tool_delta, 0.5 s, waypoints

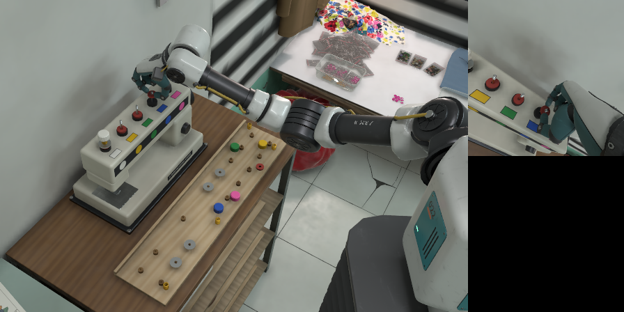R -138 964 1044, 0 100 -1, -86 0 51, 9, tips 18 30 106, 18 62 108, 7 45 64, -10 43 57, -22 41 52. Base. Camera 1207, 5 75 66, 100 -7 0

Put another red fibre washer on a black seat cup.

R500500514500500500491t500502498i501495498m500500500r500500500l500500500 B500500500
